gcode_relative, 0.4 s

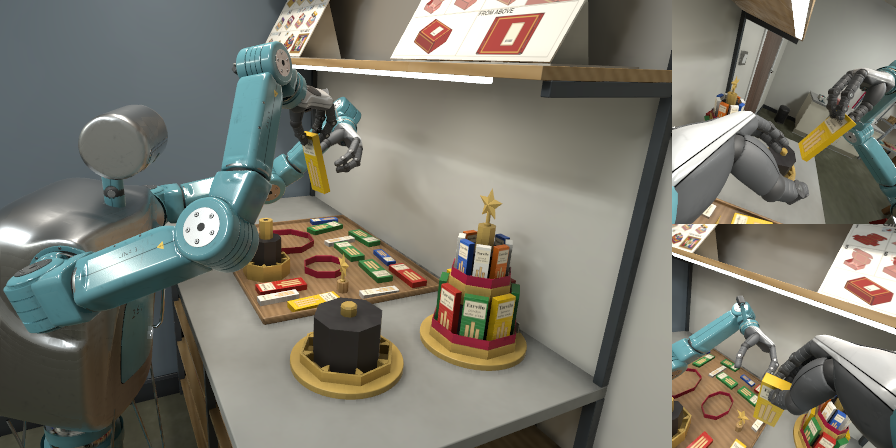R 521 27 423, -2 50 -86, 81 51 28, 12, tips 15 32 124, 21 58 126, 4 59 125. L 559 143 354, -62 -65 -44, -75 66 9, 58, tips 15 -10 125, 21 -83 125, 4 -83 125. Base. Camera 527 -943 568, 5 95 -32, 100 -4 3

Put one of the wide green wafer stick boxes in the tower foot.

T1 G91 G1 X26.4 Y-44.2 Z-33.1 A-3.1 B3.8 C-16.1 S0.0
T2 G91 G1 X16.7 Y58.1 Z-51.0 A13.4 B-2.7 C6.7 S61.2
